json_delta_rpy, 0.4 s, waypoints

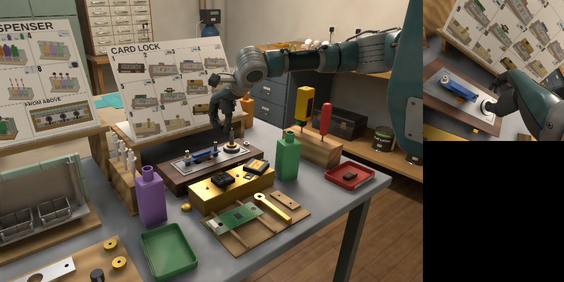R 613 43 943, 0 1 -100, 100 7 0, 28, tips 15 25 125, 24 68 125, 6 68 125, -10 40 66, -21 39 59. Camera -85 472 1288, 78 -44 -44, -50 -87 -1

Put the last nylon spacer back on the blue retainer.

{"arm": {"position": {"x": 8.5, "y": -86.3, "z": -15.1}, "rotation": {"roll": -0.2, "pitch": 0.2, "yaw": 0.0}, "grip": 0.30, "thumb": {"thumb_x": -0.7, "thumb_y": 0.6, "thumb_z": 0.0}, "index": {"index_x": 0.0, "index_y": -0.1, "index_z": 0.0}, "middle": {"middle_x": 0.0, "middle_y": 0.6, "middle_z": 0.1}, "ring": {"ring_x": -0.1, "ring_y": 0.0, "ring_z": 0.0}, "little": {"little_x": 0.6, "little_y": -0.7, "little_z": -0.6}}}
